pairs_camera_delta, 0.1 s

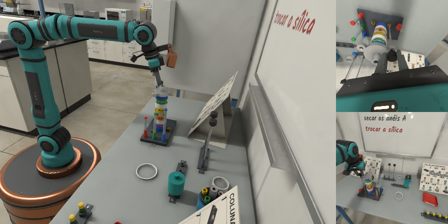R -42 -142 940, 23 83 51, -14 -49 86, 26. Camera 588, 7 -87 -49

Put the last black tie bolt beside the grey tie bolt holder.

position x=+1 y=-6 z=-4 grip=-8
